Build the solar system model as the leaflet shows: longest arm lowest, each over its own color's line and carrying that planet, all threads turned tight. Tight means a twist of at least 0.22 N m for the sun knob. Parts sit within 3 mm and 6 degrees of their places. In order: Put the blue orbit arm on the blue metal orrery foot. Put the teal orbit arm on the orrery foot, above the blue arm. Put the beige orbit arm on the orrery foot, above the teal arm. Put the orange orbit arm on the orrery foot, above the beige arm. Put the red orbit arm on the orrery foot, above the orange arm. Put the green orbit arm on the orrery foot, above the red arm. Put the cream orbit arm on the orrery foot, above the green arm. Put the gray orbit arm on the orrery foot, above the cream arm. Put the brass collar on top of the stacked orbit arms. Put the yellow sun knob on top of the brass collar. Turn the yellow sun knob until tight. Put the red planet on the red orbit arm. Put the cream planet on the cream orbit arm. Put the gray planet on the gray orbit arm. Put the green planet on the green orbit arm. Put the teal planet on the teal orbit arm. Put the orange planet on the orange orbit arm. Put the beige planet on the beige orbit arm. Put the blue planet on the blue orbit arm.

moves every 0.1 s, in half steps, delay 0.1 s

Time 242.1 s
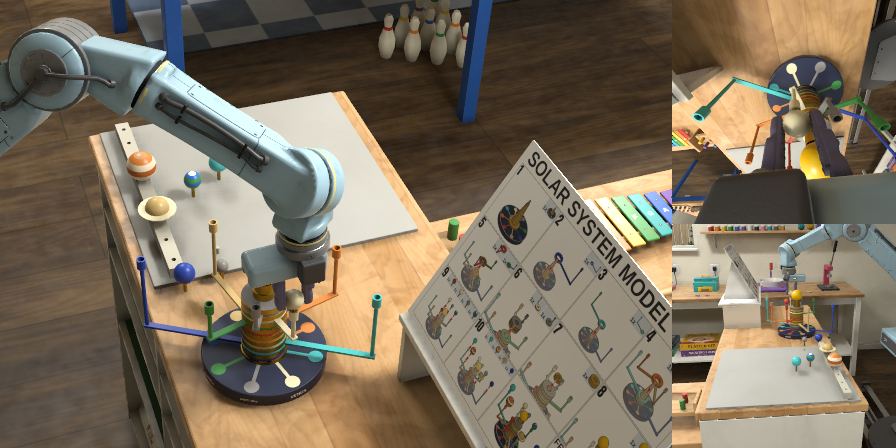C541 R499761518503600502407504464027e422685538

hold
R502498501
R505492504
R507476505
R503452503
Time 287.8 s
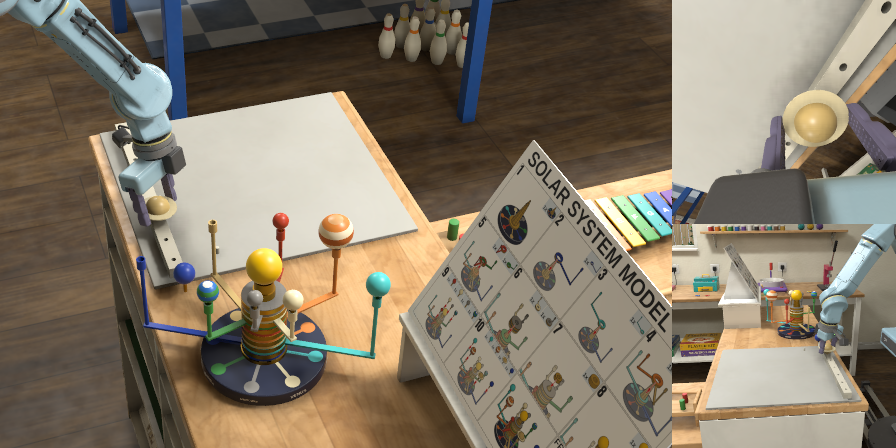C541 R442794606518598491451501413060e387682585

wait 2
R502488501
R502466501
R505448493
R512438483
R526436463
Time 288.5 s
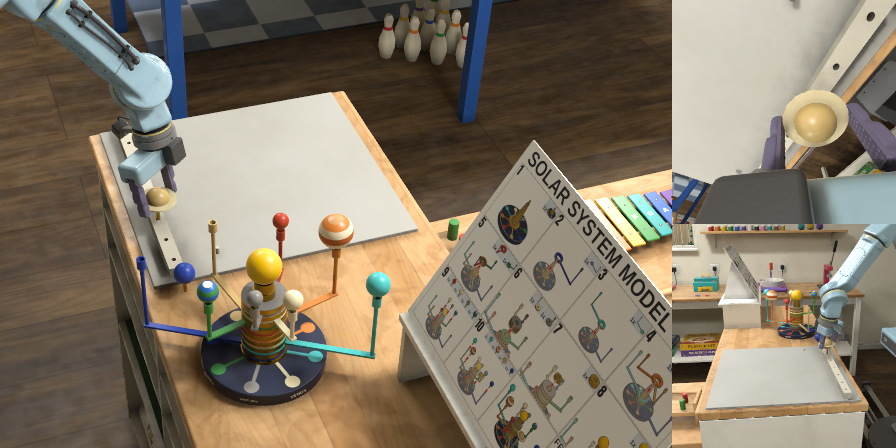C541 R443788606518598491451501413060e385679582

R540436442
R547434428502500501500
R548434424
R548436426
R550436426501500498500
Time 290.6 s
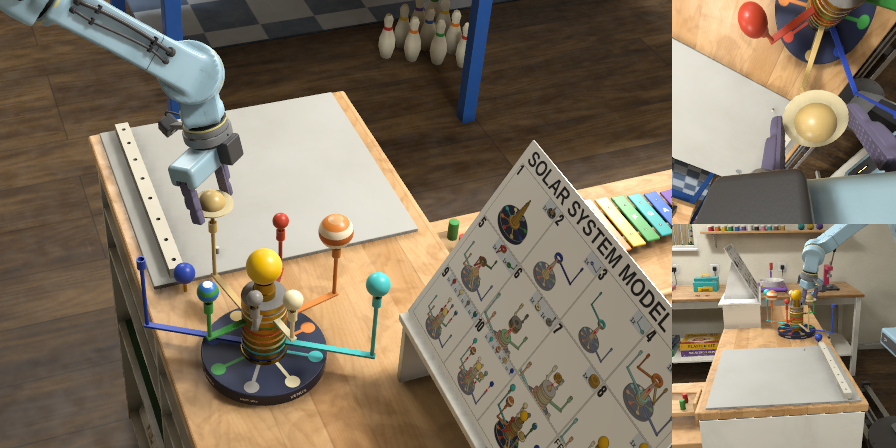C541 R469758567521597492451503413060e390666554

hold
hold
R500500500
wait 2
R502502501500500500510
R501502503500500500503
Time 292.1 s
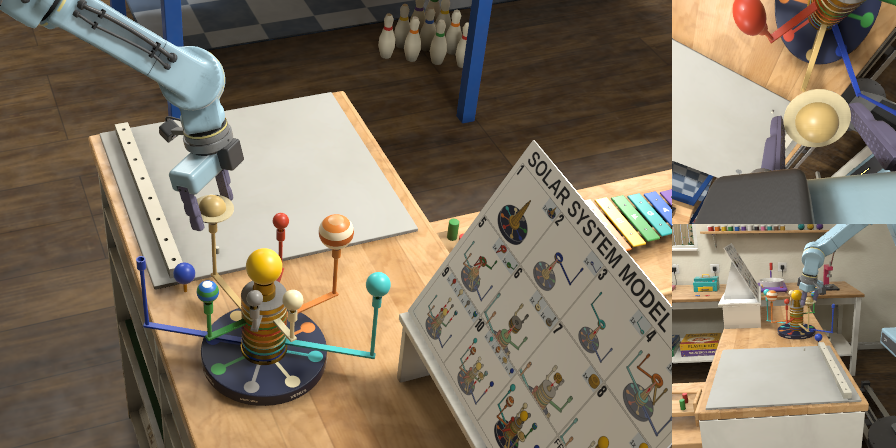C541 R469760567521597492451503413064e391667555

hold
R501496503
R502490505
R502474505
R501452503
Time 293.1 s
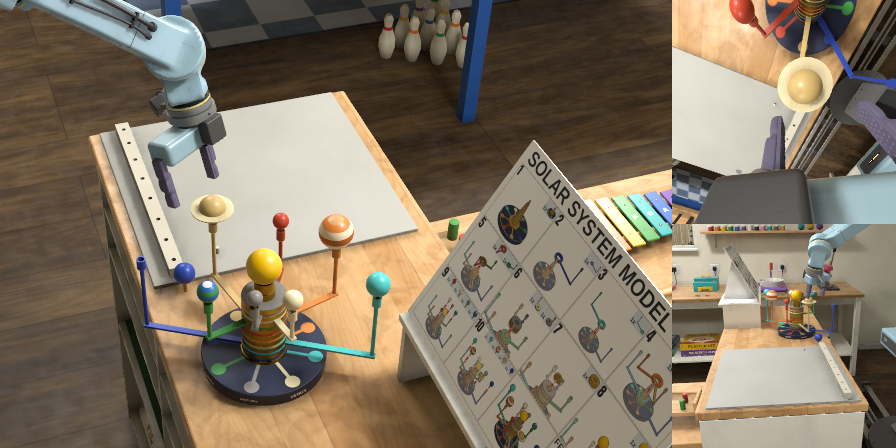C541 R462752570524596485438503422072e382663557

R466590507491524495500
R483596500495514496500
R496598494
R502590494
R504574495
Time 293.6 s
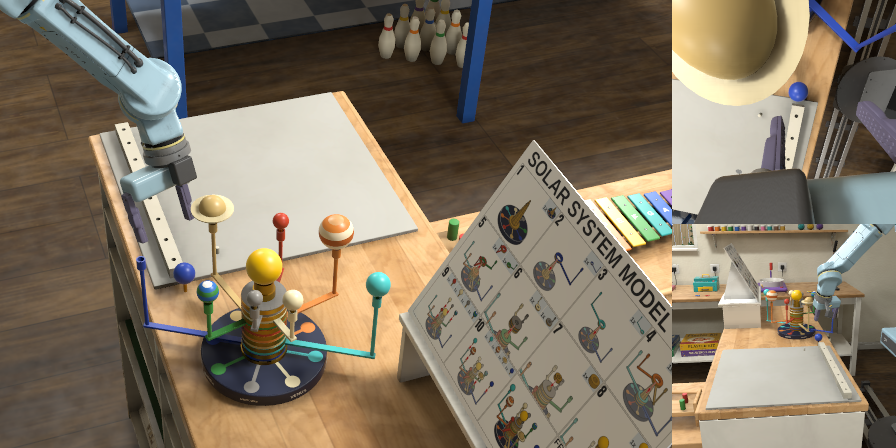C541 R454776572525593473424502435072e384672573

R501550496
R501520498
hold
hold
hold
hold
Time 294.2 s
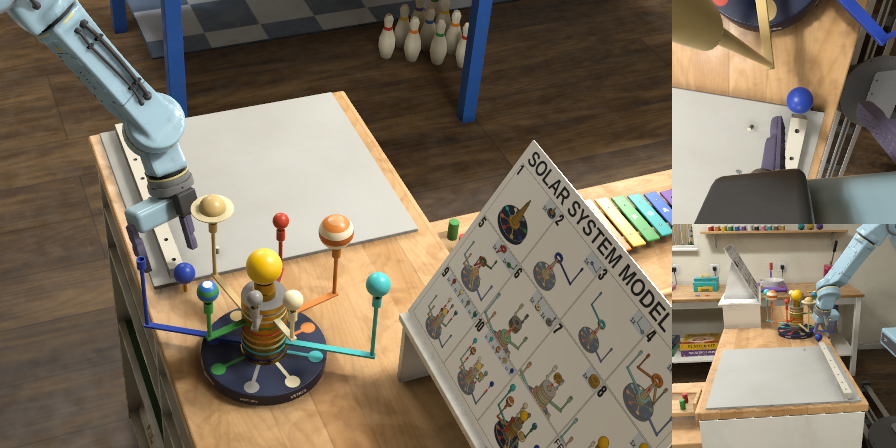C541 R454788571525593473424502435072e390678578

R506516496497500501474
R512530491
R512536490
R506532489
R503526491
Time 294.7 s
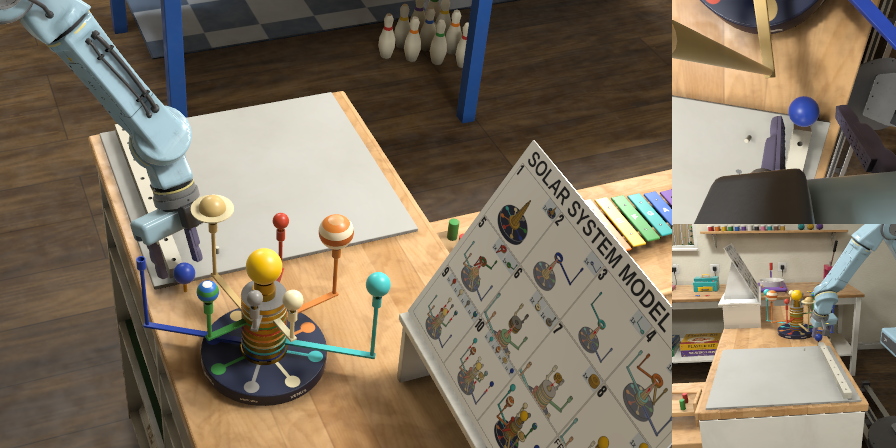C541 R456793569524593472424501435047e394681579

R503520492
R500510494
hold
R500500500
hold
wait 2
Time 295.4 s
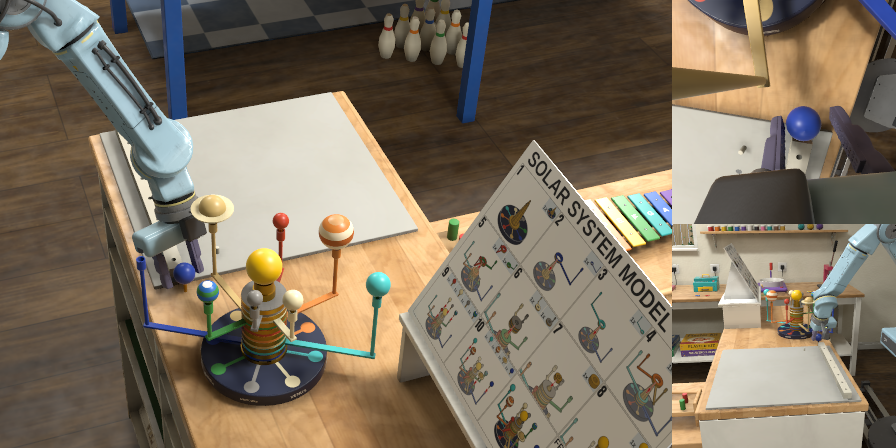C541 R457797568524593472424501435046e396684580

R500500500500500500460
R500500500500500500460
R500500500500500500460
R500500500500500500466
hold
hold
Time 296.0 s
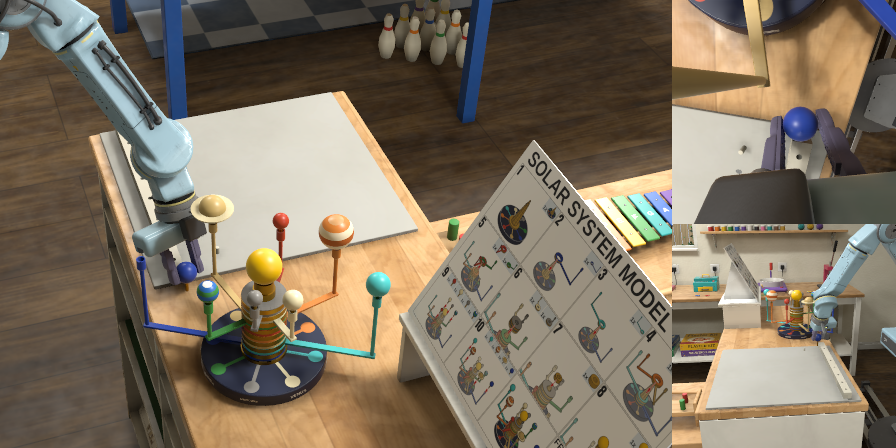C541 R457797568524593472424501435032e396684580

hold
hold
R495488496
R483468489
R462452476
R438450461
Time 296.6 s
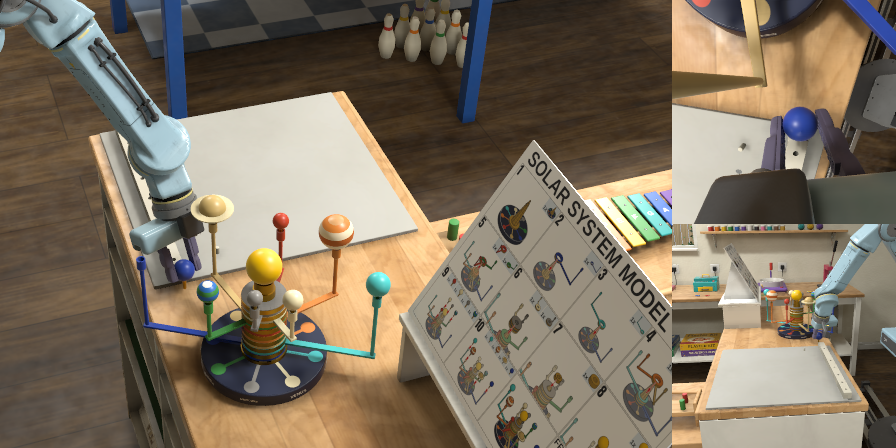C541 R455794567524593473424501435032e394681579

R423454449501500498500
R420452446
R426444446501498498500
R439434446
R463424449503500499500
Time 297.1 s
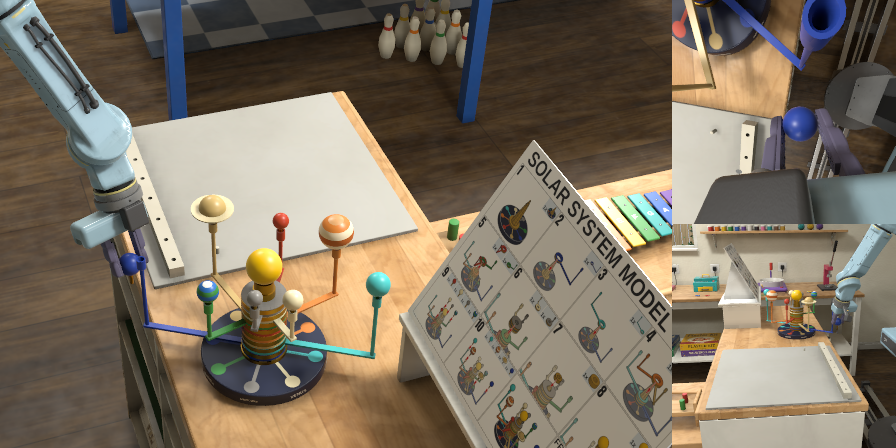C541 R436780554526593474425503434032e376666567

R495414454503500499500e448452396
R528410463501500498500
R556414475501500498500
R565436485501500498500
R558470493
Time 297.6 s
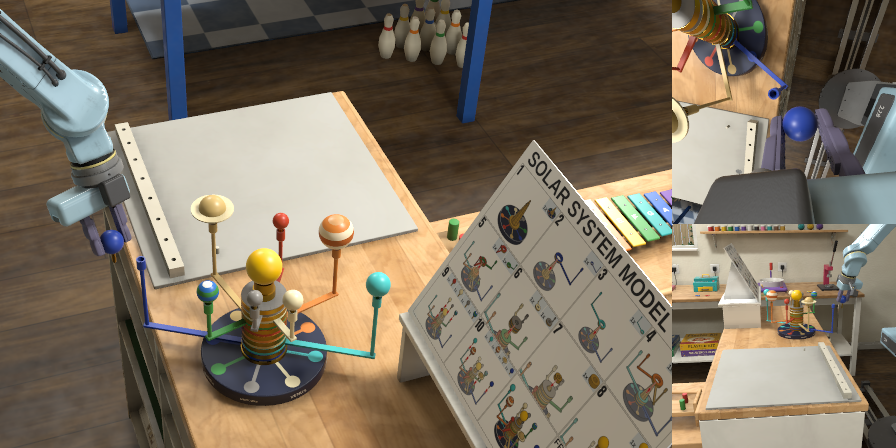C541 R437758543527593476425505434032e364655544

R537494498499500497500
R516502502
hold
hold
hold
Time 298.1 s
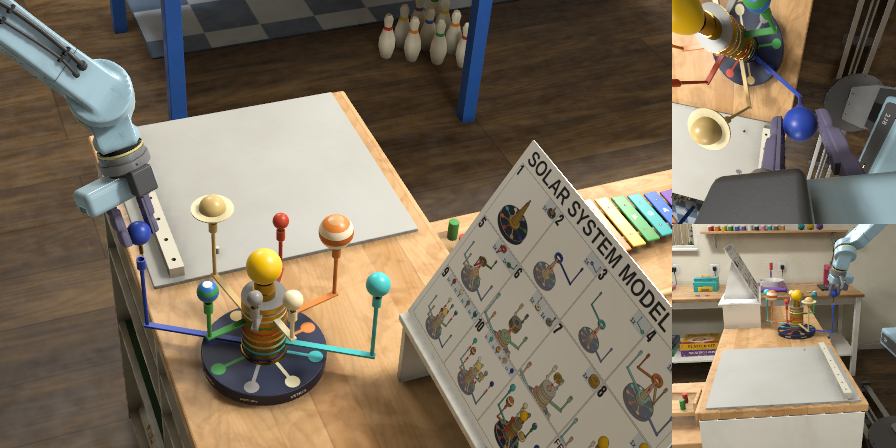C541 R445754542528593476425506434032e367656546

hold
R501508498497502503500
R499518496491504507500
R501522498
R500520500
R498520499
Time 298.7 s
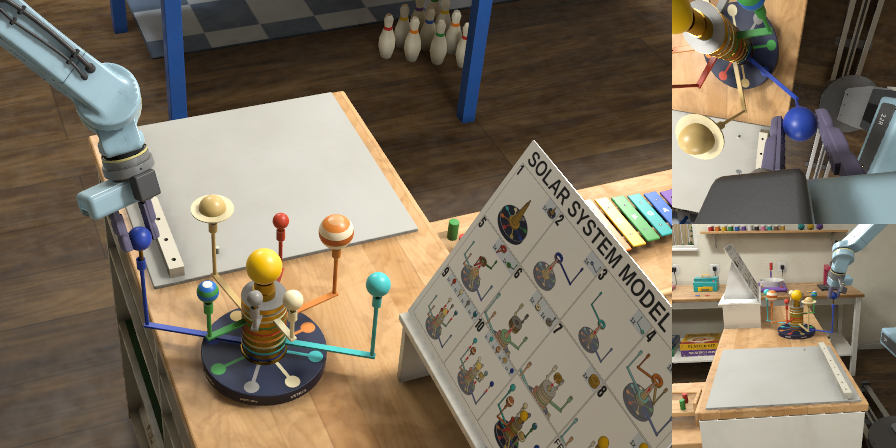C541 R445757541525593472424500435032e370658551

R500518500
R500510500
hold
hold
hold
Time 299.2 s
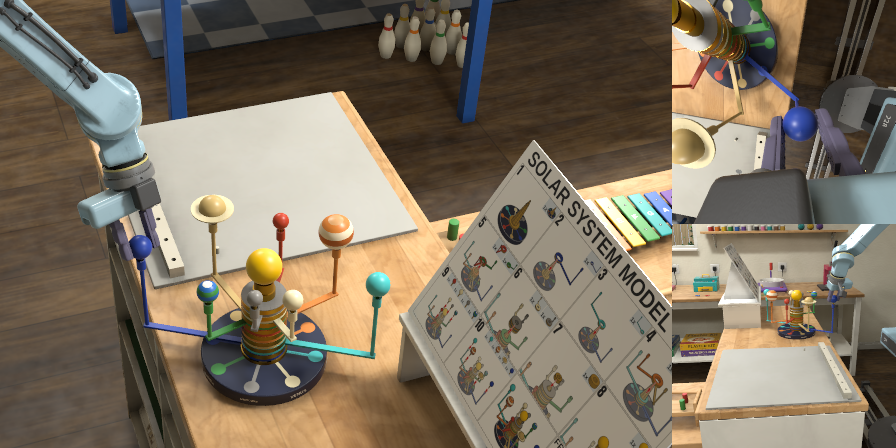C541 R445760541525593472424501435032e372659553

hold
R502500501500500500510
R501502503500500500503
hold
R500500500
hold
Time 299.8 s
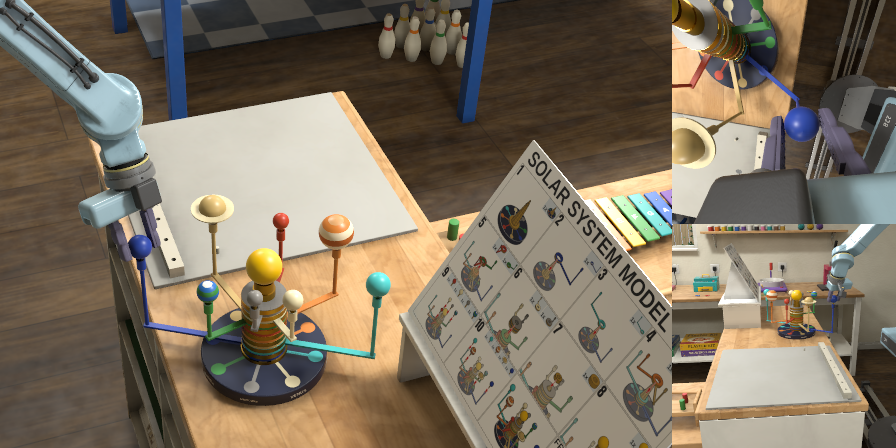C541 R445761542525593472424501435035e372659553

hold
hold
hold
hold
hold
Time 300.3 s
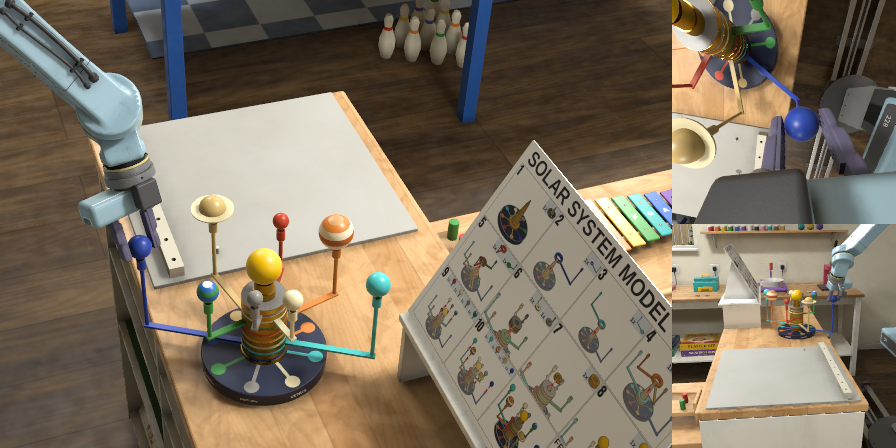C541 R445761542525593472424501435035e372659553

hold
hold
hold
hold
R500500500500500500515
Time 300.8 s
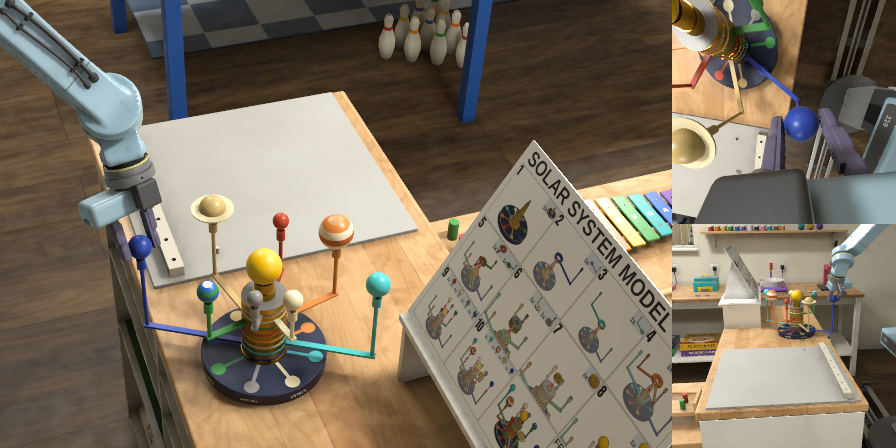C541 R445761542525593472424501435035e372659553

hold
hold
hold
R502498501
R503490503
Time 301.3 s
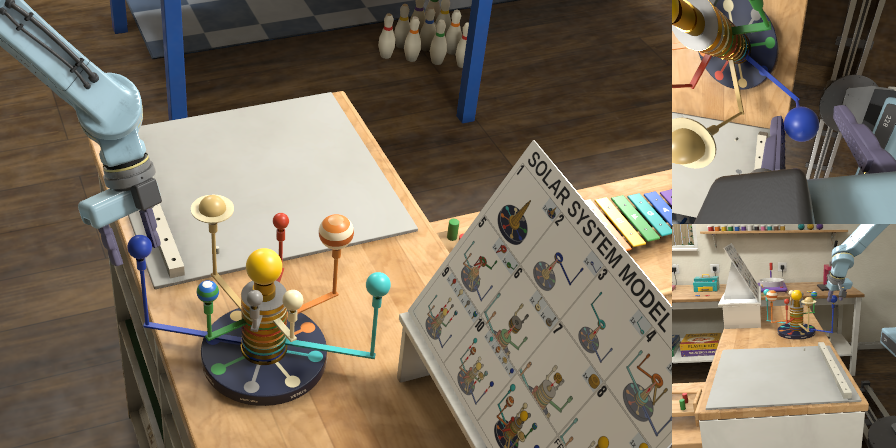C541 R445761542525593472424501435050e372659553

R506476500
R508456488502500501500
R513444469505498504500
R521452435510498508500
R530468411511500510500
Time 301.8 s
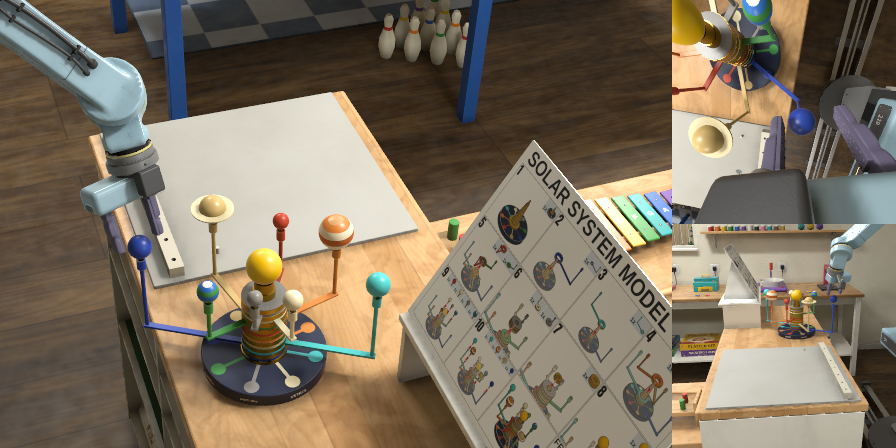C541 R447752539524593473424501434050e369656546

R534472400513502511500
R533470397513500511500
R532472399513500511500
R533472401513500511500
R533472401513500511500
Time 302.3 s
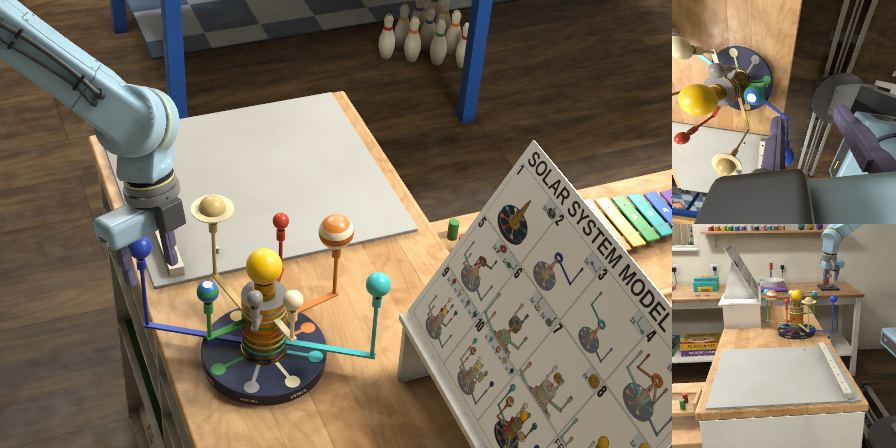C541 R456743513514598485424501435050e378657537

R532470399513500511500
R532472399513500511500
R532474405513500511500
R528476415512500508500
R520482437508500507500
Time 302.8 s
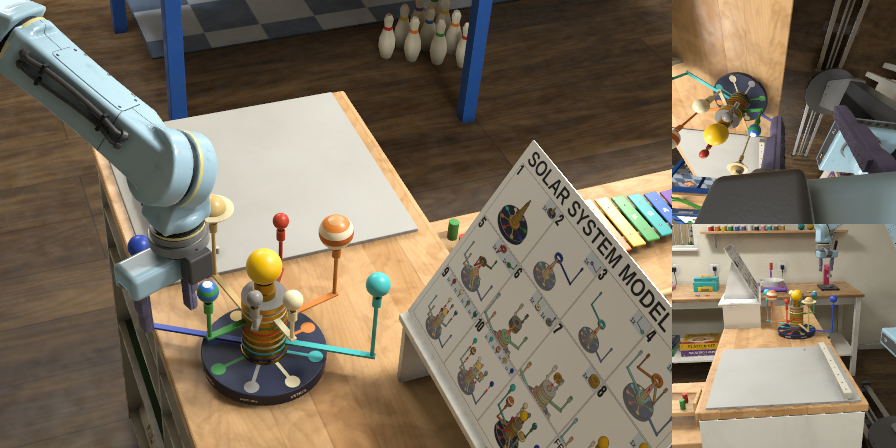C541 R465735486504600497424501435050e395663527

R509490469
hold
hold
hold
hold
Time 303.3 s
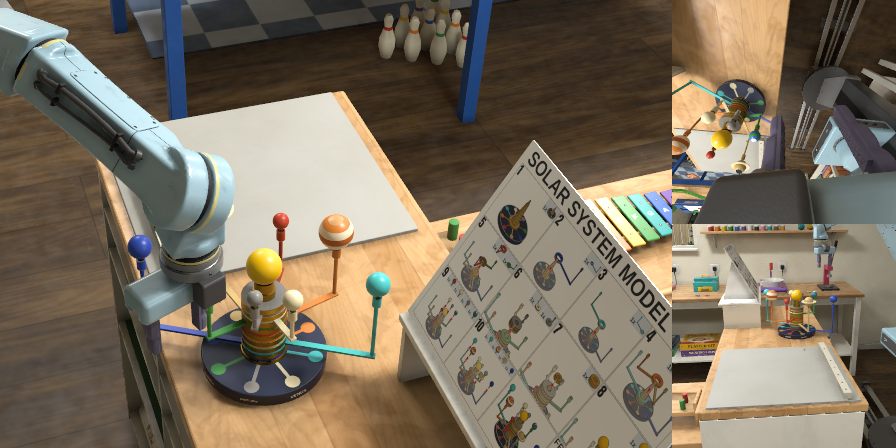C541 R468733478501600501424501435050e401666522

hold
hold
hold
hold
hold
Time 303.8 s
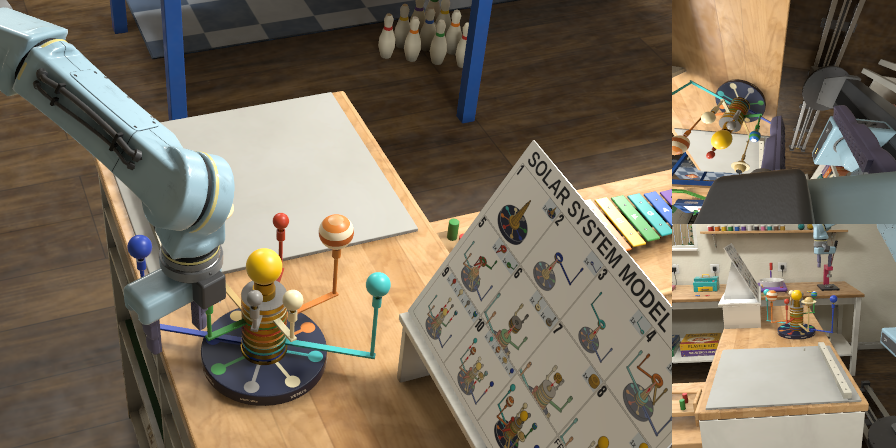C541 R468733478501600501424501435050e401666522

hold
hold
hold
hold
hold
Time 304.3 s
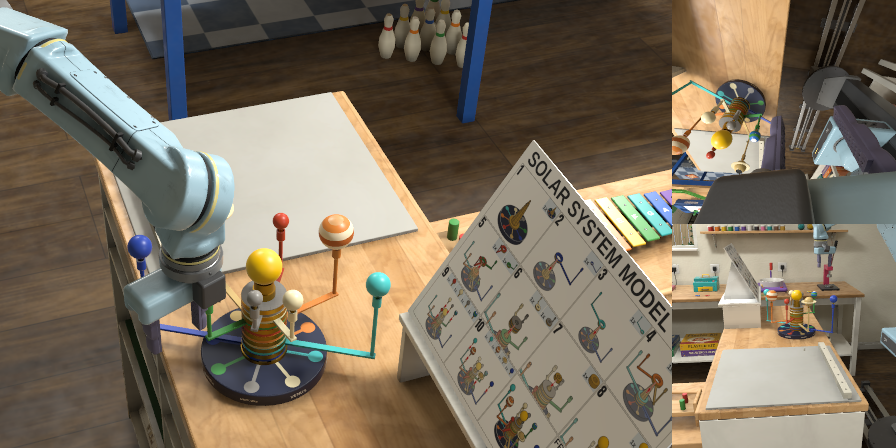C541 R468733478501600501424501435050e401666522

done
